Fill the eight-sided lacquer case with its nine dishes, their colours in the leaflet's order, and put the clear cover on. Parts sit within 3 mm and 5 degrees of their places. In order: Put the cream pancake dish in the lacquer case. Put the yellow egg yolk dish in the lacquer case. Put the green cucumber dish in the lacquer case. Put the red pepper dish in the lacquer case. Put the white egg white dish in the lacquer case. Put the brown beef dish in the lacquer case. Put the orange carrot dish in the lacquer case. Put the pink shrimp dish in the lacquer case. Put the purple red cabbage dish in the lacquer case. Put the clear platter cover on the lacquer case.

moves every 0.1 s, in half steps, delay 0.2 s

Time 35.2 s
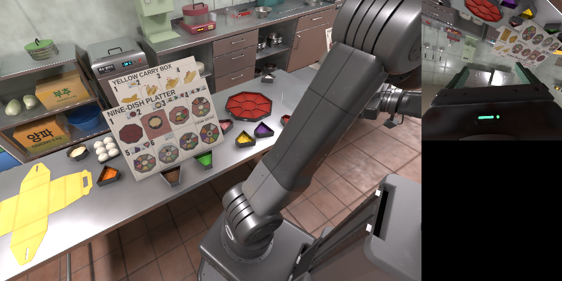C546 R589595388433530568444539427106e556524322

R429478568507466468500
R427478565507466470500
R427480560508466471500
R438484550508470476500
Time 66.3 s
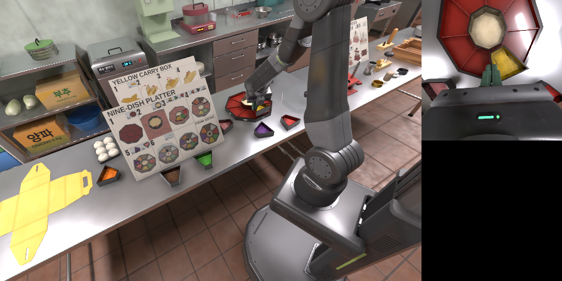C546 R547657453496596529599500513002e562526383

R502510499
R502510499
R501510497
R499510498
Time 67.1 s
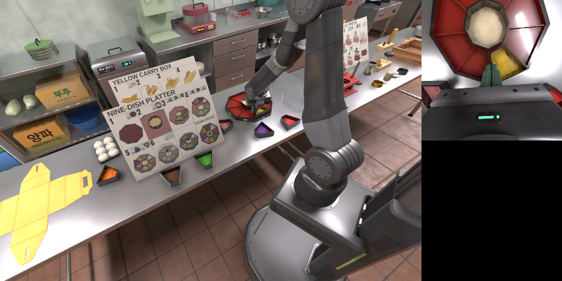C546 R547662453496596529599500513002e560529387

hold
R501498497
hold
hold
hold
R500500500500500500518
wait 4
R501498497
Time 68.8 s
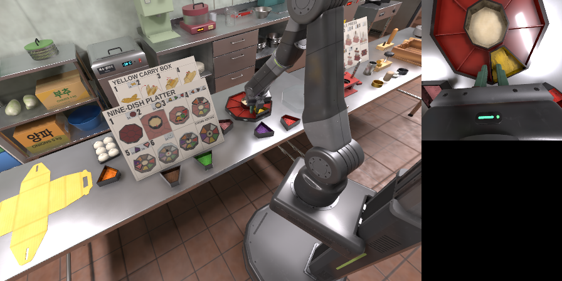C546 R547661453496596529599500513020e560528387

R459448449500494500500
R435464423498488501500
R421476407497478504500
R418484404496472506500
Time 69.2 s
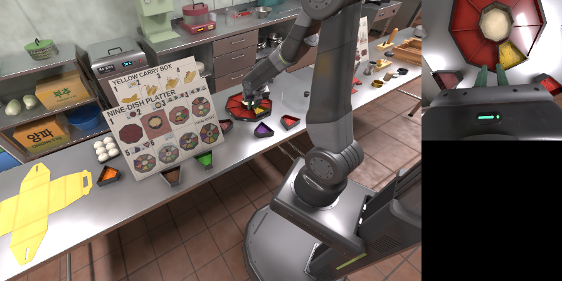C546 R540651446495596529599500516020e563524377

R415488404497470508500
R414492402495470509500
R413494400496470506500
R416496401497470504500
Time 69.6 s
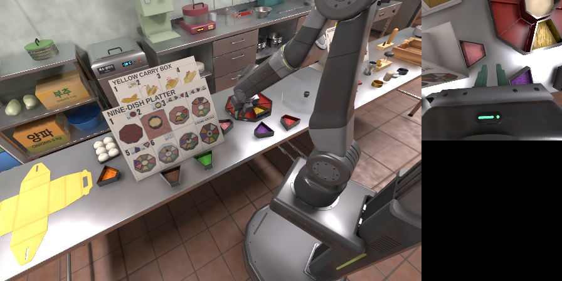C546 R523647426486596525594505535020e563520364

R417498403500470500500
R417498403500470496500
R417500403504470494500
R418500404505472496500
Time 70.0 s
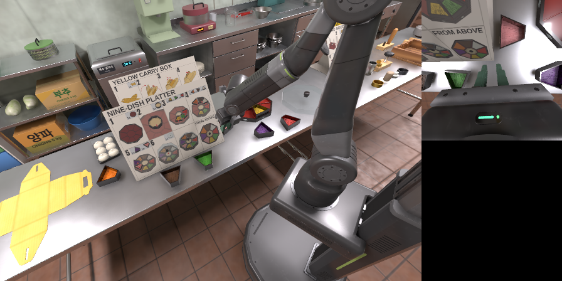C546 R505647405480596521584505554020e562519356

R419504406504476498500
R423510411502482499500
R436522424502488499500
R452532443
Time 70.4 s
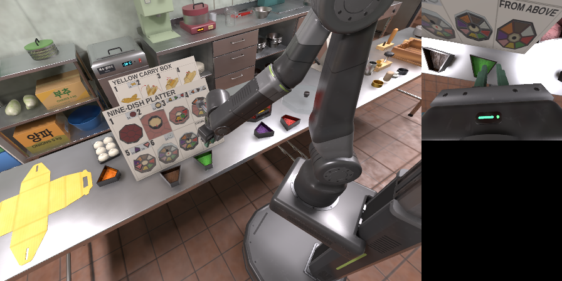C546 R487647385480596521573500569020e555521349

R471532468
R488524486
R498514496
hold
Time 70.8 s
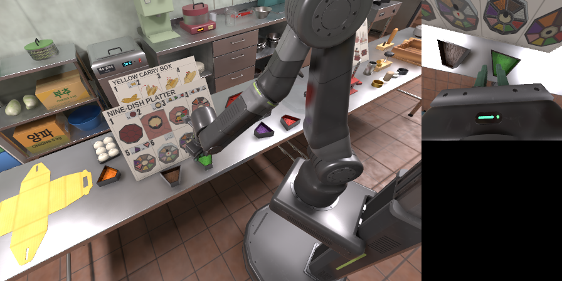C546 R478653374480596521570499571020e545524345

hold
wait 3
R504498503
hold
hold
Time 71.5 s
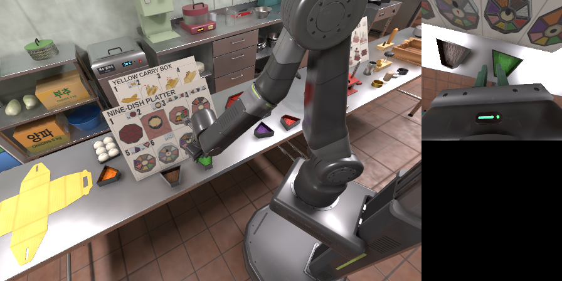C546 R478654374479596521570500571020e543525345

hold
R504506505
R505516506
R502526508
R497532508
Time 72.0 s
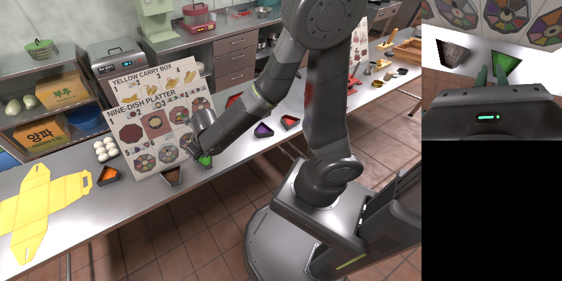C546 R479654375479596521570500571020e543525346

R495532509
R495528507
R498520505
R499512503
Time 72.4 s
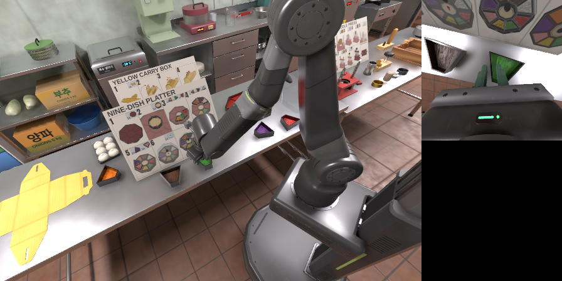C546 R478661376480596521570500571020e536528347

hold
hold
hold
R503498501498500501480
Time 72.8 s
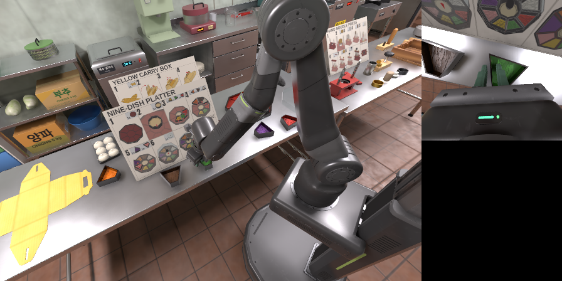C546 R477664377480596521570499571020e533530348

hold
hold
hold
hold
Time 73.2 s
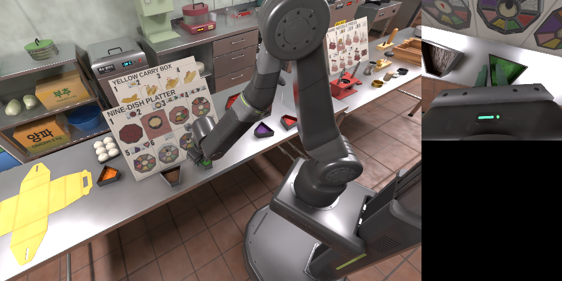C546 R477664377479596520570500571007e533529348

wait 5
R502490499
R502476499
R502452499
R508432503
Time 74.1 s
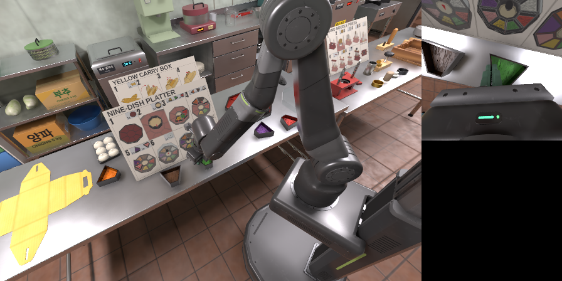C546 R477663377479596520570500571002e534529348

R543432515502508499500
R579444530502518499500
R597460544500530500500
R598476555500542500500
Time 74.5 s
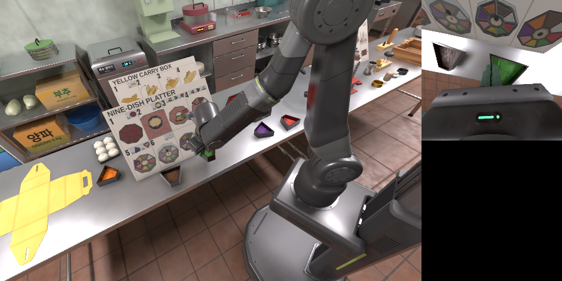C546 R483650379480596521573500569002e546523347

R591486558500552500500
R584490559502558499500
R581494561502558499500
R577496562502558499500
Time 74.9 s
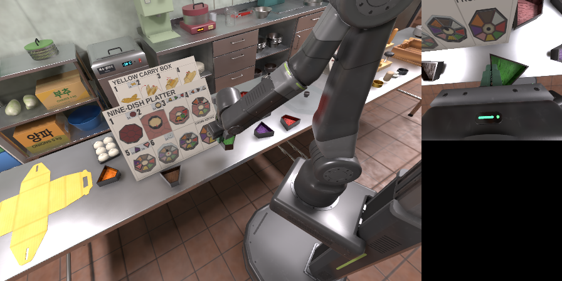C546 R503645390487596526591501542002e562519348

R575496566500558500500
R573498567500560500500
R571498568501560497500
R569498569501558497500
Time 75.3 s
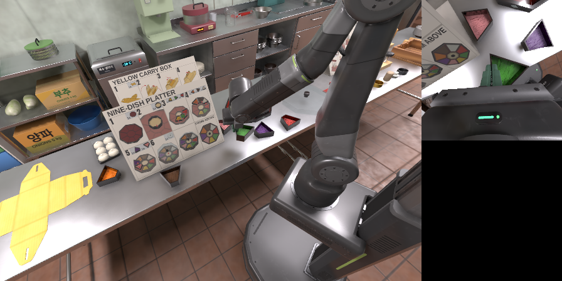C546 R519644404499596529600501500002e567518351

R566500570502558499500
R565500573502558499500
R563500574502558499500
R561500575502560499500
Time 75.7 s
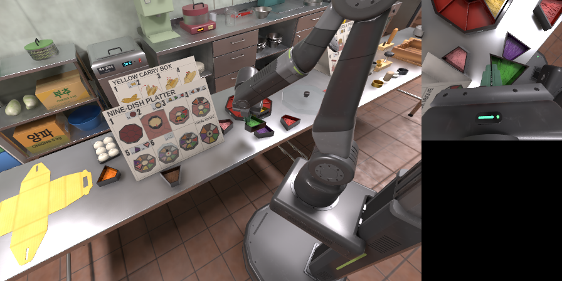C546 R534644419511596526591501458002e566519356

R557502577502560499500
R556504577500558500500
R554504578500558500500
R550504580501558497500
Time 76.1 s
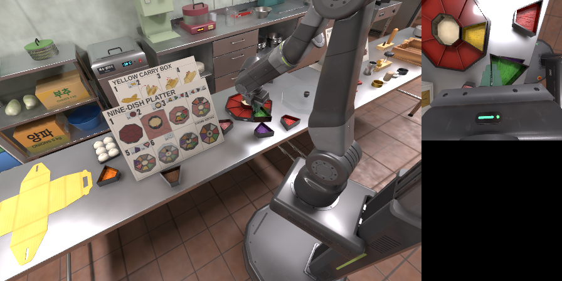C546 R546644435521596519565501424002e564521366

R548506584501554497500
R548508588502550499500
R545510592502540499500
R539512590500528500500
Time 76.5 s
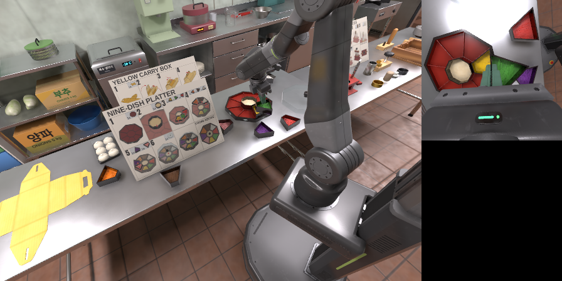C546 R557645452527596508529500404002e562526381

R530514579500514500500
R521516565502506499500
R513516545
R507514528
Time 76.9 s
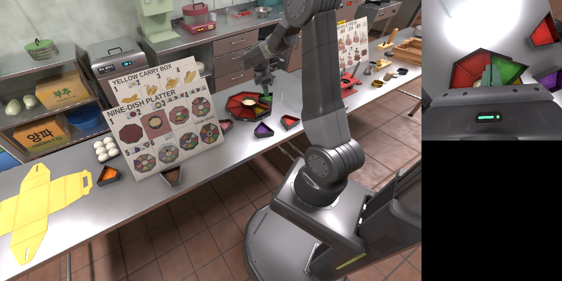C546 R565649470528596503511499401002e562533397

R502508513
R499504503
hold
R501500497
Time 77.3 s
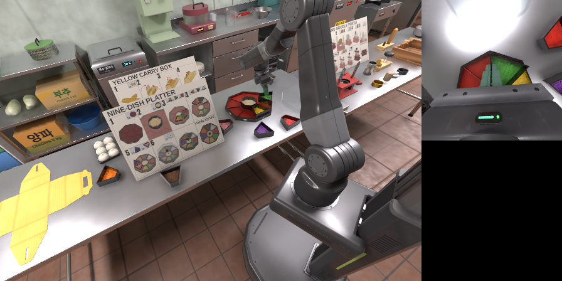C546 R566651476529596503511500401002e561537403

hold
hold
hold
hold
hold
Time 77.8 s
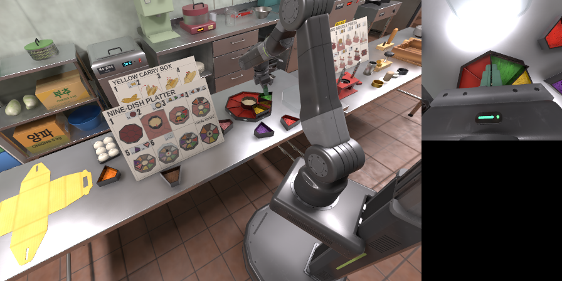C546 R566652476529596503511500401002e561538404

hold
hold
R499496494
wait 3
R500500496
R499502494
R499506494
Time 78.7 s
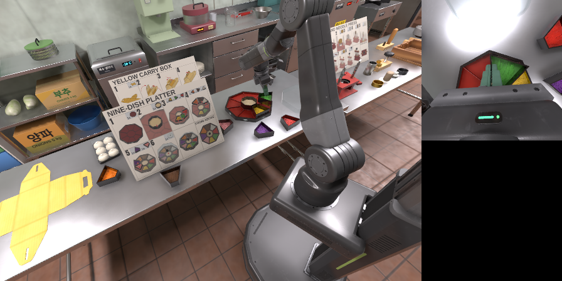C546 R566652476529596503511500401002e561537403

R500508496
R499510498
R499510498
R501510497
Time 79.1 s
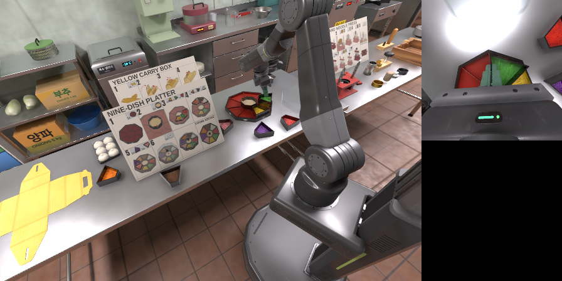C546 R566654475529596503511500401002e561538404

R503508496
R501508497
R501510497
R501510497
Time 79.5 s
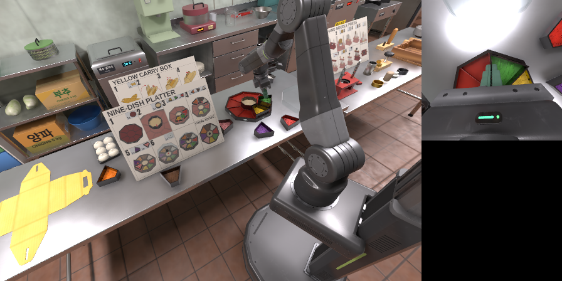C546 R566656475529596503511500401002e560539405

R501508497
R498508496
R498510496
R501510497
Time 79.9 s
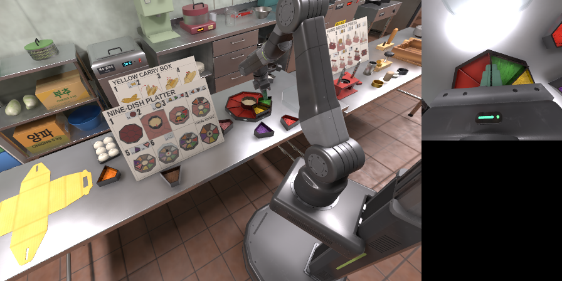C546 R566658475529596503511500401002e560540406

R501508497
R501508497
R501510497
hold
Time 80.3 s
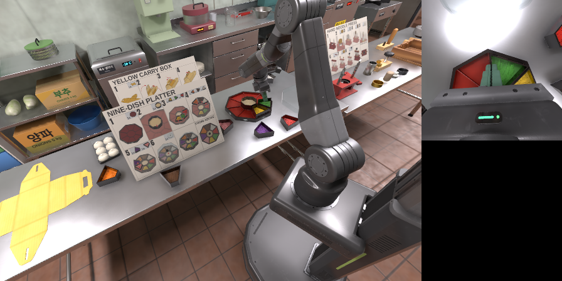C546 R566661475529596503511500401002e559541407

R498504496
hold
hold
R501498497
hold
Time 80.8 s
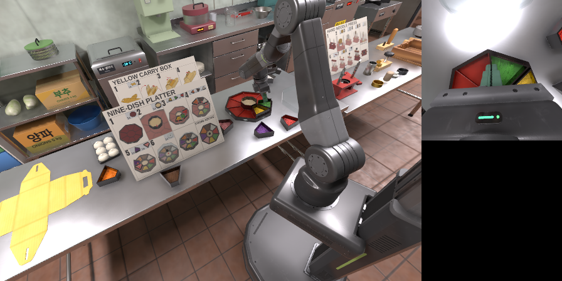C546 R566662475529596503511500401002e559542408

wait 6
R501498497500500500518
hold
hold
hold
hold
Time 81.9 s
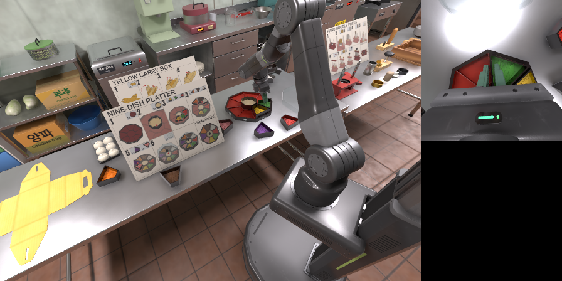C546 R566662475529596503511500401020e559542408

hold
R498490496
R498478496
R501456493
R506442486501496502500
R517440458502488504500
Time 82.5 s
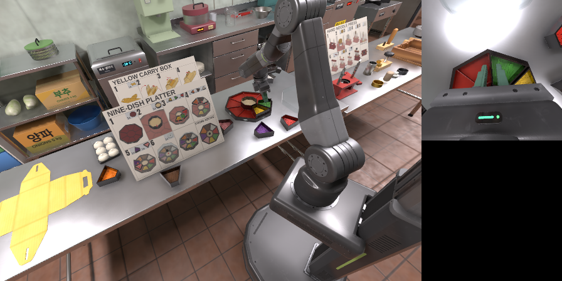C546 R566660475529596503511500401020e559541407

R529452428505478506500
R537468408509472509500
R541482402508468512500
R544492398502466504500
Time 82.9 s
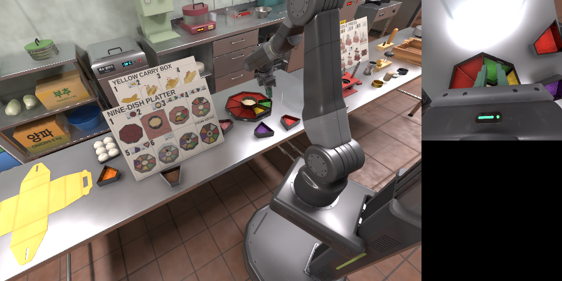C546 R569649467526596507519502402020e565531395

R546498398496468493500
R546506398494470487500
R544512403494472487500
R536520418498480492500
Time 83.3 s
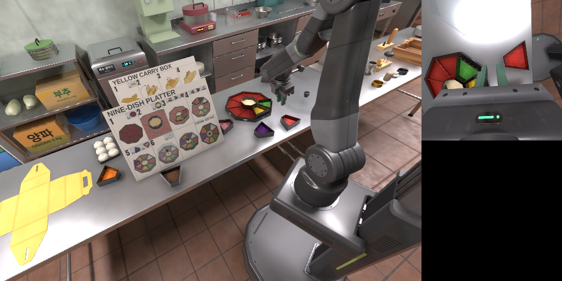C546 R579647446520597515542505410020e573522376

R527526438498490496500
R517528463
R507522483
R500512496
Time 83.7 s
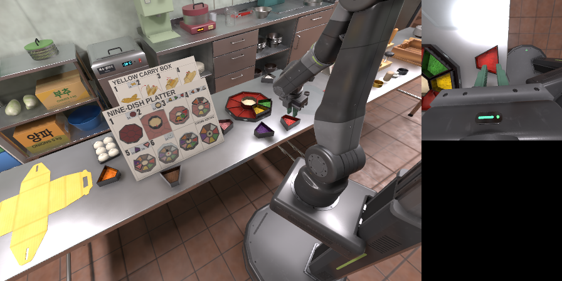C546 R586651428524596517556500417020e576519367

R499504498
hold
hold
hold
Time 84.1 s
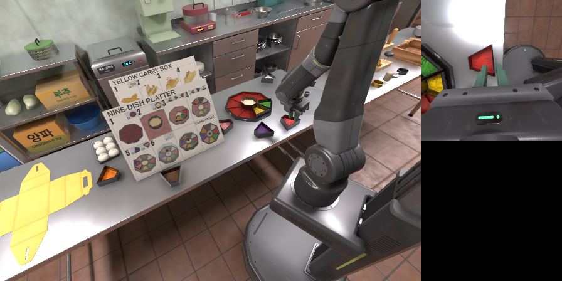C546 R587654426524596516556500417020e576520369

hold
hold
R499500503
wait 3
R505506497
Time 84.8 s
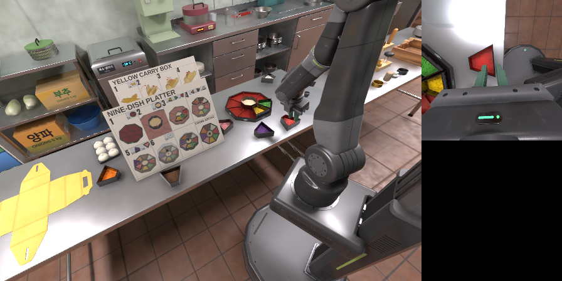C546 R587654427524596516556500417020e576520370

R510516497
R512526501
R511532504
R509532505
R506528504
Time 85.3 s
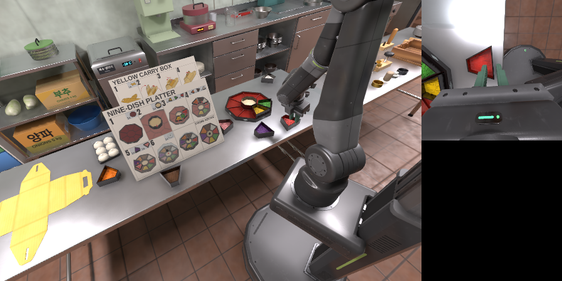C546 R589657427524596516556500417020e575521374

R505520502
R503512501
R502506499
hold
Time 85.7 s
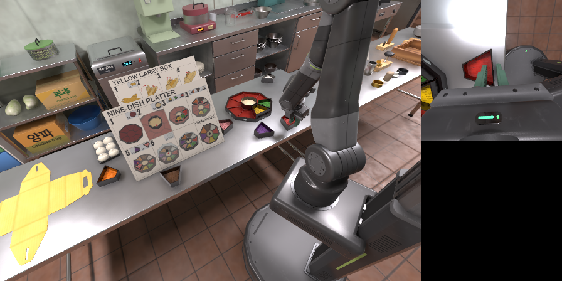C546 R591663428524596516556500417020e574524382

hold
R499498498502500499480
hold
hold
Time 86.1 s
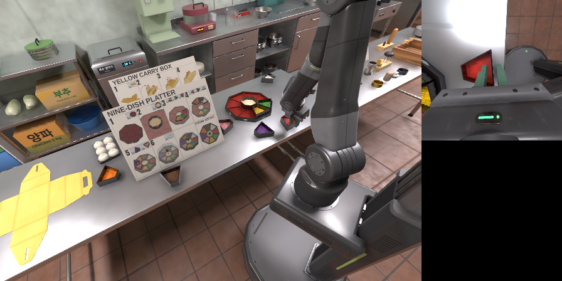C546 R591664428524596516556500417020e574524383

hold
hold
hold
hold
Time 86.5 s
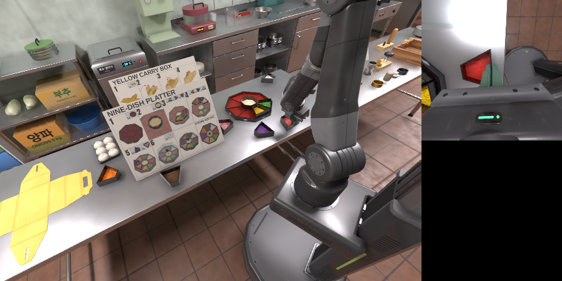C546 R591664428524596516556500417002e574524383

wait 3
R500488500
R500474500
R500454500
R497436504500498500500
R488430526500484500500
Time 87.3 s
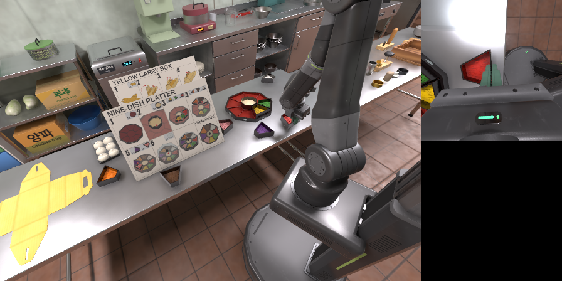C546 R591660428524596516556500417002e575523380

R480436554500468500500
R474456570500454500500
R472476574500446500500
R473488571500442500500
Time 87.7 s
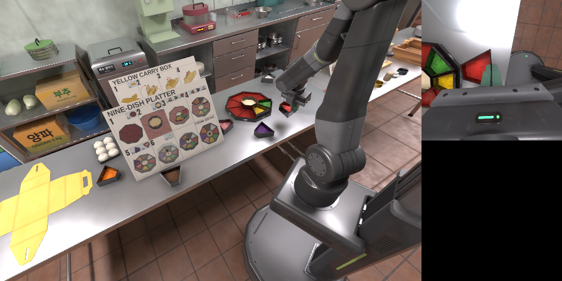C546 R588647436521596520569501427002e578519367

R473492571500440500500
R473494571502440499500
R472498570502440499500
R471498568502440499500
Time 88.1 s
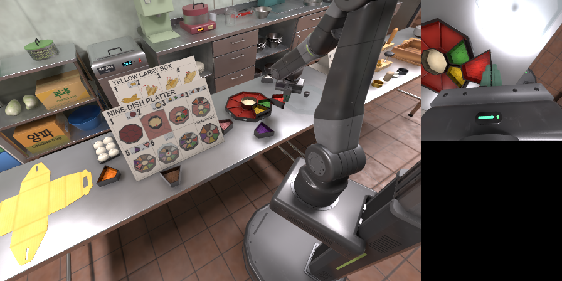C546 R582644452511596527593500463002e577520372

R471498568500440500500
R473500567500440500500
R473504567501440502500
R473506564501444502500
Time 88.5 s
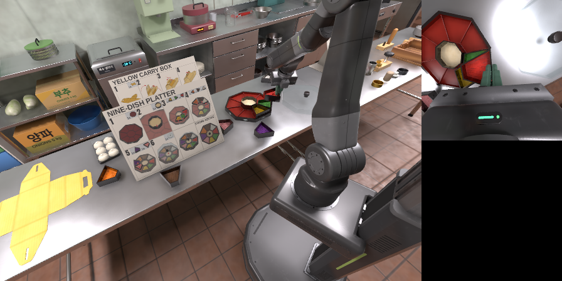C546 R576644467498596529600500506002e576523382

R473508562502452499500
R475514559502466499500
R479518553500480500500
R486520536500490500500
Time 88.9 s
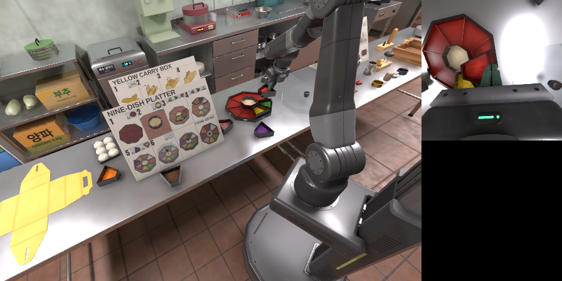C546 R570646481487596526590500543002e575529393

R492520520
R496514506
R500506500
hold
